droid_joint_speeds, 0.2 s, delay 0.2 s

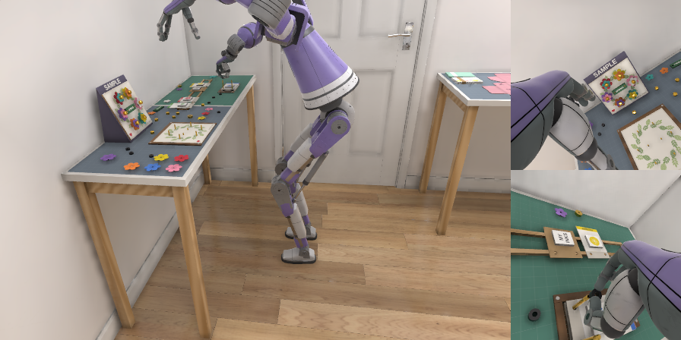R joints 92 74 -87 132 31 -86 103, 436 -317 870, 3 -2 -100, 78 -62 4, 4, tips 18 33 107, 18 59 108, 7 44 65, -10 42 58. L joints 44 106 16 124 100 -78 38, 399 325 1180, 0 0 -100, -100 0 0, 96, tips 15 12 123, 21 -106 124, 4 -106 125, -13 -107 122. Torso joints 413. Base. Camera -70 1551 1346, 17 -86 -48, -99 -16 -5

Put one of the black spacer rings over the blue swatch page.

[-0.02, -0.03, 0.00, -0.03, -0.01, 0.02, 0.01, 1.00, 0.000, 0.000, 0.000, 0.000, 0.000, 0.000, 0.000, 0.000, 0.000, 0.000, 0.000, 0.000, 0.00, 0.00, 0.00, 0.00, 0.00, 0.00, 0.00, 0.00, 0.000, 0.000, 0.000, 0.000, 0.000, 0.000, 0.000, 0.000, 0.000, 0.000, 0.000, 0.000, 0.000, 0.000, 0.000, 0.00]
